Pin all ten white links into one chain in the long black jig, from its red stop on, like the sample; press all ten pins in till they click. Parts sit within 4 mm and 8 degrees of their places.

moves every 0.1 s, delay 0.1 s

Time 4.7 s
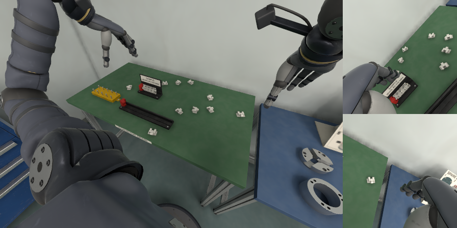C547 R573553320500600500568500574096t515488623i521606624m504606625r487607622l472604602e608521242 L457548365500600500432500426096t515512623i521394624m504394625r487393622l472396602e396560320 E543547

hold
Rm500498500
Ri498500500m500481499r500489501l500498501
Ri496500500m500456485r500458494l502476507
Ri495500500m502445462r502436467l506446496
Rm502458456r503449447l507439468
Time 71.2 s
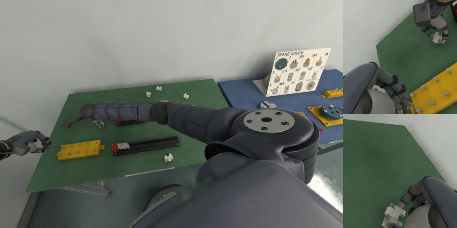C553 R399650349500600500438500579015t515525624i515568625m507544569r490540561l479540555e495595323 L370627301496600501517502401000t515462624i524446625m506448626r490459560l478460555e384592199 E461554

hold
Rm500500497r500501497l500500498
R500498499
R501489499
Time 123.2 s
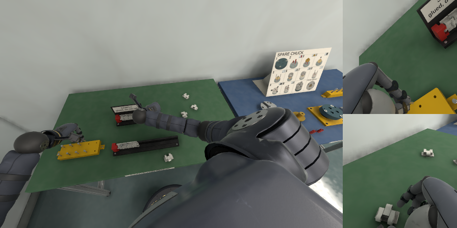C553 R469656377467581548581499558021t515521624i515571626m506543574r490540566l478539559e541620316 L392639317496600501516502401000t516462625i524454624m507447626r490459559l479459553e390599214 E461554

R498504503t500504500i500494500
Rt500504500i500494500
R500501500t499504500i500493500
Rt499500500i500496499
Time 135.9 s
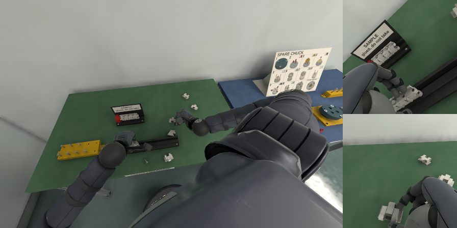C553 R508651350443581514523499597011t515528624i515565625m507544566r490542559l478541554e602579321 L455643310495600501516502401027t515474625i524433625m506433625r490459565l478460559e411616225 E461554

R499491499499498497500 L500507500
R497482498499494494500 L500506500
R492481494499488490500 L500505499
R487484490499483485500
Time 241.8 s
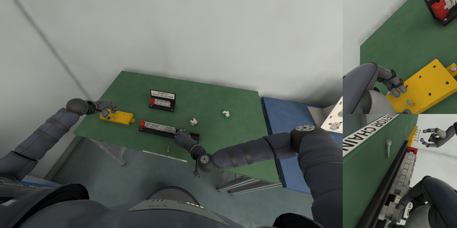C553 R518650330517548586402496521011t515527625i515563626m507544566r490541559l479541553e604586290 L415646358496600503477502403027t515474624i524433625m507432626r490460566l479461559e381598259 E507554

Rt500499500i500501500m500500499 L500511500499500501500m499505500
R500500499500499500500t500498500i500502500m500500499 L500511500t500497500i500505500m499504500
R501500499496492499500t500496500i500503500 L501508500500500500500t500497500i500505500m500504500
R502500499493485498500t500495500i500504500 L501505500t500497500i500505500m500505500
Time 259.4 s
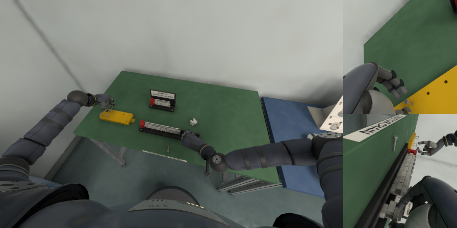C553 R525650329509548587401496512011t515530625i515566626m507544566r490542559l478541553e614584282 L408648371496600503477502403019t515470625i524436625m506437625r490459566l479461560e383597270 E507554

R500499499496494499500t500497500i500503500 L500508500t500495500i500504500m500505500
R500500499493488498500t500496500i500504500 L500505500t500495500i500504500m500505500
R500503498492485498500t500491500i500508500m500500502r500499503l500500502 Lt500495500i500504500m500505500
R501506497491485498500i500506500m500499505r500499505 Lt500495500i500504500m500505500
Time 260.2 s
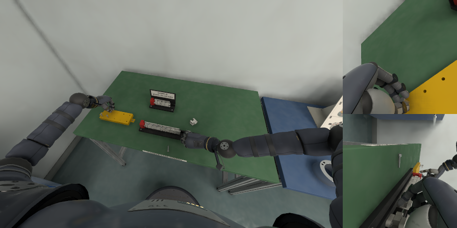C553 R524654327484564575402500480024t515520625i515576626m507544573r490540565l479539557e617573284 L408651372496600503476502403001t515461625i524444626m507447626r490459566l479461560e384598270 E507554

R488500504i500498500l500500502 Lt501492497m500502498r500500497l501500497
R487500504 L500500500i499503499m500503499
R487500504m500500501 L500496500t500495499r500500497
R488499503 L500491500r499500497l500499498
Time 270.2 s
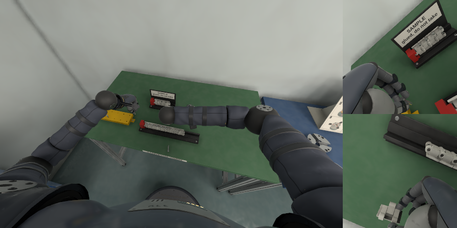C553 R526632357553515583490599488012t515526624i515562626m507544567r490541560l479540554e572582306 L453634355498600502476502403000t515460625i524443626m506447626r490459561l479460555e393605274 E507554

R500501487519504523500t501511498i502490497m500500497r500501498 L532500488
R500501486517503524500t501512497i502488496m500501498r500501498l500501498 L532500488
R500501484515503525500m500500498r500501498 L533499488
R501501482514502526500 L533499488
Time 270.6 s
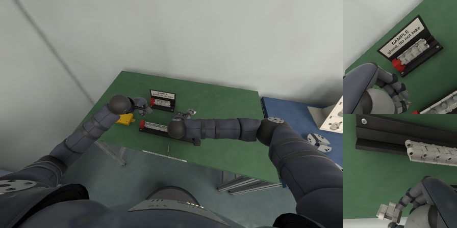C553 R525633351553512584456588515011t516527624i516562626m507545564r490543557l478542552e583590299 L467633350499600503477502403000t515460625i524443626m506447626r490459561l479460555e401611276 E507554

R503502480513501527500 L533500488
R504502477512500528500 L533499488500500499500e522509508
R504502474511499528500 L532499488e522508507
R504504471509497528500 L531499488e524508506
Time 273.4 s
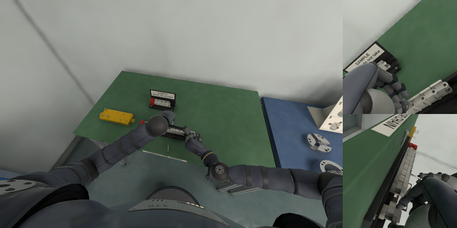C553 R530650327513532594401496515012t515527624i516563626m507545566r490542558l479541553e618599260 L500640336500600507477507403000t515460624i524443626m506447626r490459561l479460555e424622278 E507554

L500502500
L500502500
Rt501507499i501492498r500500501 L500503500
Rt501508498i501491497r499500500
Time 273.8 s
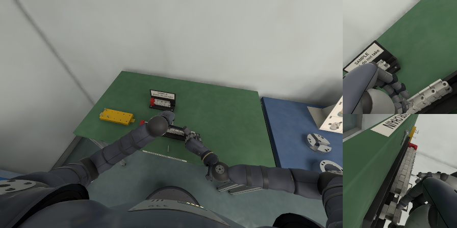C553 R531650327513532594401496515012t515527624i516563626m507545566r490542558l479541553e618599260 L500641336500600507477507403000t515460624i524443626m506447626r490459561l479460555e424622278 E507554

Rt501509498i501490497m499500499r500501499l500500499 L500501500
Rt501510498i501489497m500500498r500501498
Rt502511497i502488496r500501498l500501498
Rt502512497m500500498
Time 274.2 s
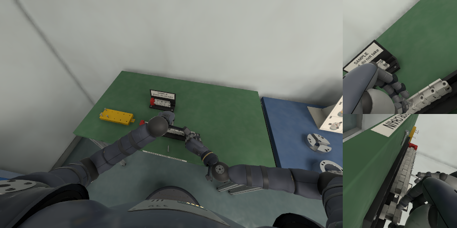C553 R531650327513532594401496515011t515527624i515562626m507545565r490543558l478541552e618599260 L500641336500600507477507403000t515460624i524443626m506447626r490459561l479460555e424622277 E507554

Rt501509498i501491497
R500500500t500503500i500497500m499500500l500499501 L500501500
R500500499t500499500i500501500m500500501r500500501 L500502500
Rt500498500i500502500 L500503500
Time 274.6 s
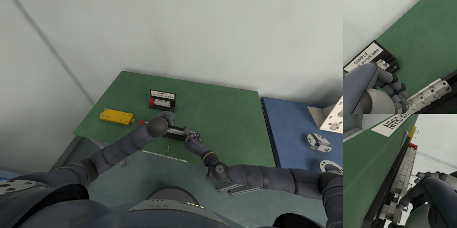C553 R531650327513532594401496515012t515527624i515563626m506545563r490543557l478541552e618599260 L500642336500600507477507403000t515460624i524443626m506447626r490459561l479460555e424622277 E507554

R500499499499499500500t500496500i500503500 L500502500
R500499500495495499500t500495500i500504500 L500501500
R501499500490490498500t500493500i500511500m500501503r500500502l501499502
R502500500488488498500t500496500i500512499m500501504r500497504l501498503
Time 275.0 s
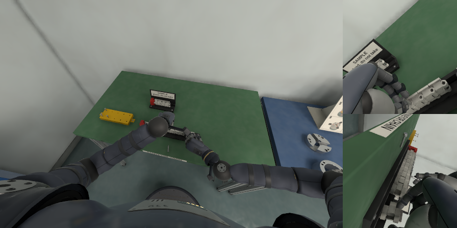C553 R531650327509536593401498511018t515522624i515567626m507545564r490543558l478541552e619597261 L500642336500600507477507403000t515460624i524443626m506447626r490459561l479460555e424623277 E507554

R502502499487487499500m500499508r500497504l501499505
R501504499487487499500i500501500r500499503
R501504499487487498500r500500502l500500503
R502504499487487498500i500497500m500500502r500500502 Lm500502499
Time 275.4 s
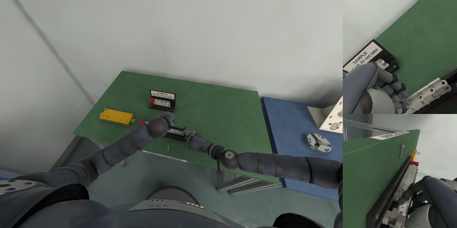C553 R530652326493553584400500492026t515519624i515577625m507544572r490540562l479539557e624588265 L500642336500600507477507403000t515460624i524443626m506447626r490459561l479460555e424623277 E507554

R501504499488488498500r500500502l500500502
R496503501493493499500i500499500r500500502
R491501503r500500502
R488500503499500500500
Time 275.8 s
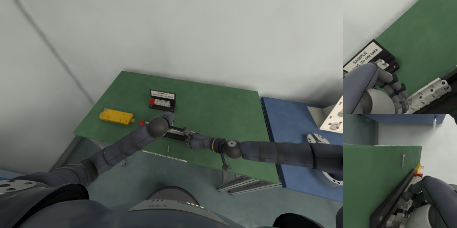C553 R529654326483564575402500478024t515520624i515574625m507544574r490540565l478539559e624579272 L500642336500600507477507403000t515460624i524443626m506448626r490459561l479460555e424623277 E507554

R487500504
R487500504
R488500503
R490500503
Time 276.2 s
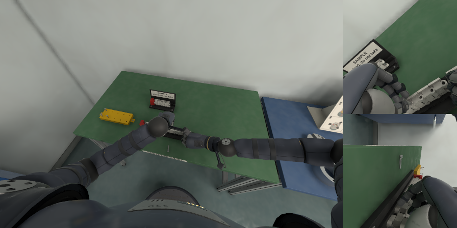C553 R524654327483564575402500478024t515520624i515574625m507544574r490540566l478539559e620579277 L500642336500600507477507403000t515460624i524443626m506448626r490459561l479460555e424623277 E507554

R493500502
R495500501t499499500
hold
R504500500
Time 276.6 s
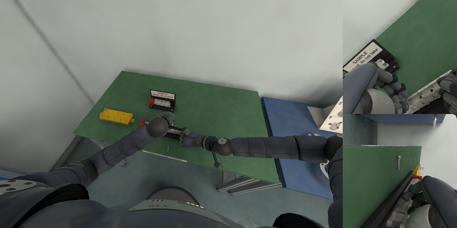C553 R521654328484564575402500478024t516520624i515574625m507544574r490540566l478539559e618580280 L500642336500600507477507403000t515460624i524443626m506448626r490459561l479460555e424623277 E507554

R509498498
R512492494
R511486491
R506489493
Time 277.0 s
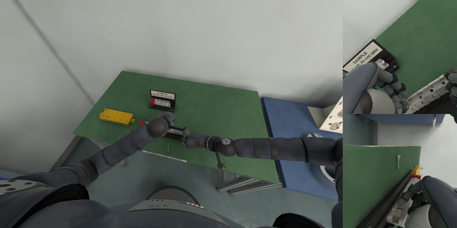C553 R525652326484564575402500479025t515519624i515574625m507544574r490540566l478539559e621578277 L500642336500600507477507403000t515460624i524443626m506448626r490459561l479460555e424623277 E507554

hold
R500500500
hold
Lt500497499m500501499
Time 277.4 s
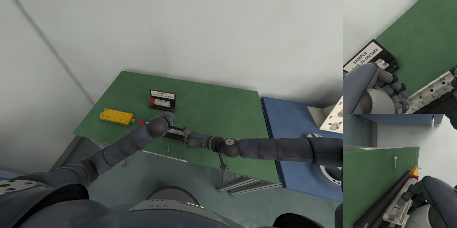C553 R526650325484564575402500478025t515519624i515574625m507544574r490540566l478539559e623576276 L500643336500600507477507403000t515460624i524443626m506448626r490459561l479460555e424623277 E507554

Lt500499500i500501500m500501500
L500501500t500501500i500499500m500499500
Lt500502500i500497500m500497500
Lt500503500i500496500m500496500
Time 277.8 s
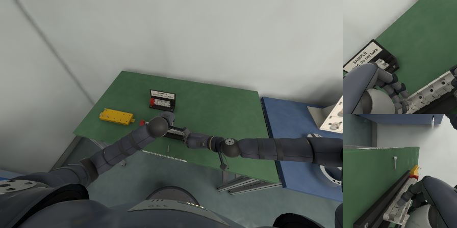C553 R526650325483564575402500478025t515519624i515574625m507544574r490540566l478539559e623576276 L500643336500600507477507403002t515461625i524443626m506447626r490459561l479460555e424623277 E507554

Lt500504500i500495500m500495500
Lt500511500i500490500m500487500r500500502l500500502
Li500493500r500501503l500501502
Ll500501503
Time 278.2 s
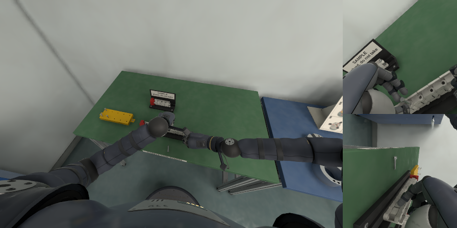C553 R526650325483564575402500478025t515519624i515574625m507544574r490540566l478539559e623576276 L500643336500600507477507403018t514468625i524435626m506438625r490459562l479460556e424623277 E507554

Lr500501503l500500502
Ll500500502
R502497498e501495501 L500497500
R506493497 L500491499
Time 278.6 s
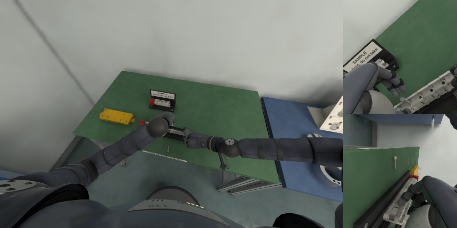C553 R526650325483564575402500478025t515519624i515574625m507544574r490540566l478539559e623576276 L500643336500600507477507403026t514473624i524432626m506432625r491460565l478461559e424623277 E507554

R510489498500501500500 L500488498500500501500
R512489499500502500500 L501489495499500501500
R514488505500504500500 L503493492498500502500
R516487513500507500500 L505497490497500503500
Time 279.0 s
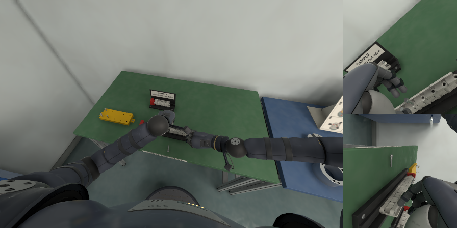C553 R530645324485564575402500480025t515519624i515574625m507544574r490540566l478539559e625572274 L500638334499600506477506403026t514473624i524432626m506432625r491460566l478461559e425622278 E507554

R516486519500508500500 L504502491497500503500
R516488521500508500500 L502506495498500501500
R515489521500508500500 L500509498
R513490520500508500500 L499509500
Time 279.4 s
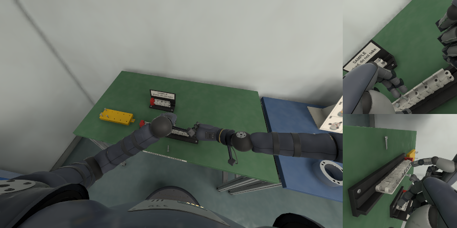C553 R538640332494564576400500492025t515519624i515574625m507544574r490540566l478539559e628567273 L501640331496600503477502403026t514473624i524432626m506432625r491460566l478461559e428623278 E507554

R511492518500508500500 L499509500
R509494514500506500500 L500510500m501498501
R506496510500504500500 L500511500
R504497508501503499500 L499511499m501498502
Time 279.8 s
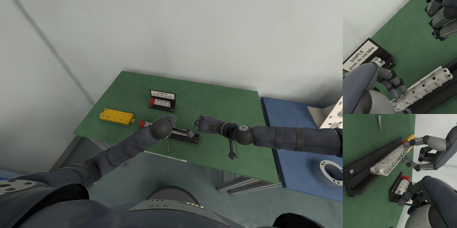C553 R543637339501565576400500502025t515519624i515574625m507544574r490540566l478539559e628564273 L501642332496600504477503403025t514473624i524432626m506435624r491460566l478461559e427623277 E507554

R503498505 L499512499m501496503
R502499503500501500500 L499513499
L499513499m500493505
R500500501 L500509500m500493504
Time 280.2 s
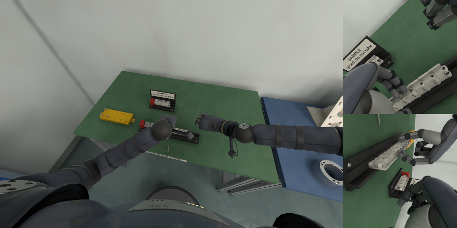C553 R544636341503564577400500504025t515519624i515574625m507544574r490540566l478539559e628563274 L501645332496600504477503403025t514473624i524432626m507436624r491460566l478461559e427624276 E507554

L500505499m500493504
L499500499m500492504
L499494500m500492504e500498506
L500488501m500493503
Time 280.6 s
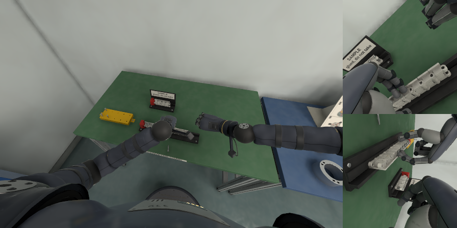C553 R544636341503564577400500504025t515519624i515574625m507544574r490540566l478539559e628563274 L501645331496600503477503403026t514473624i524432626m506433626r491460566l478461559e427624276 E507554

L500483501m500499500
L500482499m500504498
L500486499m500505497
L500493500
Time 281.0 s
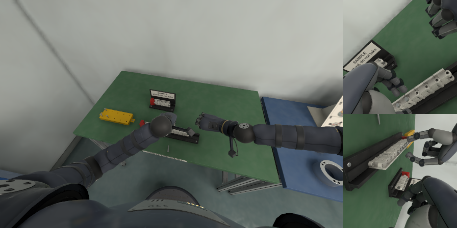C553 R544636341503564577400500504025t515519624i515574625m507544574r490540566l478539559e628563274 L501638331496600503477502403027t514473624i524432626m506430627r491460566l478461559e428623279 E507554

hold
hold
hold
Lt501501500i500498500m500501500
Lt500509502i498489502m499507496
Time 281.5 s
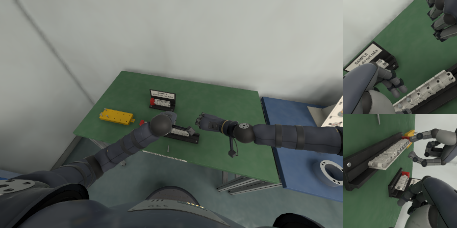C553 R544636341503564577400500504025t515519624i515574625m507544574r490540566l478539559e628563274 L501637331496600503477502403026t514473624i524432626m506432625r491460566l478461559e428623279 E507554

Lt500523502i497475502m499521477
Lt500533499i495469499m499522461
Lt501530497i495474496m502514458
Li494486496m501503473
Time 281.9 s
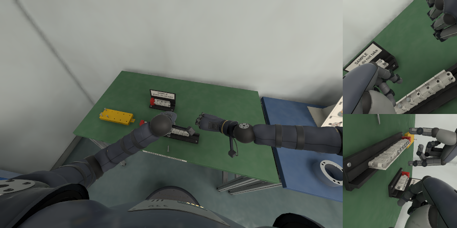C553 R544636341503564577400500504025t515519624i515574625m507544574r490540566l478539559e628563274 L501637331496600503477502403055t515500626i520404627m506455594r491460566l478461559e428623279 E507554

Lt500508498m500500488
Lm500500496
hold
L500496500500502502500t500489501i500508501
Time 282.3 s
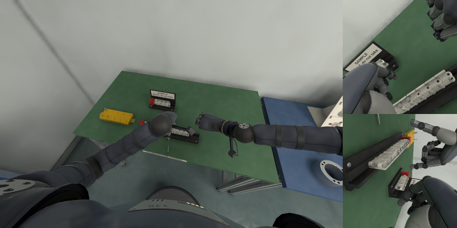C553 R544636341503564577400500504025t515519624i515574625m507544574r490540566l478539559e628563274 L501637331496600503477502403072t515512623i515394624m506456575r491460566l478461559e428623279 E507554

L500490499499507504500i500516501
L500491496499514506500t500487501i500516497
L499500492499520509500t500490497i500513490
L499507489499524511500t500489490i501513483
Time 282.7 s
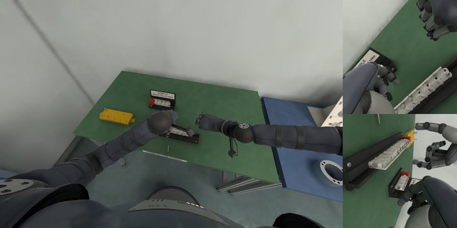C553 R544636341503564577400500504025t515519624i515574625m507544574r490540566l478539559e628563274 L501634330490599503463499407051t515499624i515412623m506456575r491460566l478461559e428621283 E507554

L499510489499526512500t501487483i501511487
L500510490499527513500i501510493
L500509492500527513500t501489491i501510498
L500507493500527513500t501489497i501506500
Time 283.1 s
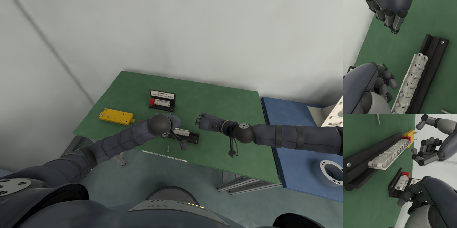C553 R544636341503564577400500504025t515519624i515574625m507544574r490540566l478539559e628563274 L500638326473596509431488428029t516485608i516426608m506456575r491460566l478461559e423617287 E507554

L500506493500527512500t501490499i501505500
L500506494500527512500t500498500i500501500
L500506494501526513500t499502499i500503498m500500497r499500498l501500498e496487515
L500506494501526513500t500499500i500503500m500501500r500500501l501500500
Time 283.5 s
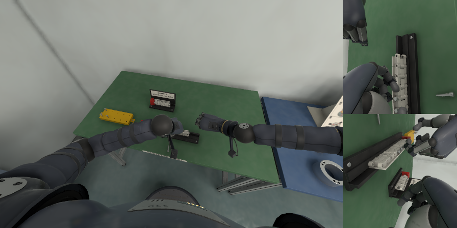C553 R544636341503564577400500504025t515519624i515574625m507544574r490540566l478539559e628563274 L500641324462589523412473460017t517476607i517432608m506456574r490460566l478461559e421612292 E507554

L500506494501527512500t500497500r500500501
L499506494501527512500t501496500m500500501l500500501
L499505493502526513500t500500499i500501500
L499505494502526513500t501498499i501503499m500499499r500500498l500500499
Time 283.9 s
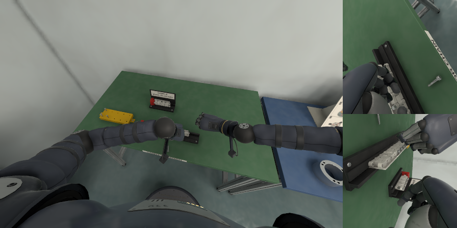C553 R544636341503564577400500504025t515519624i515574625m507544574r490540566l478539559e628563274 L499643322459581542410456496013t517474607i517435608m506457574r490460566l479461559e421607298 E507554

L499505494501526513500t500498500i500500499m500500501r499500500l500500501
L498505495501526513500t500499500i500502499m500500501l500499500
L498505495501526513500t500499500i499499500r500500501l500500501
L498505495501527514500t500499500
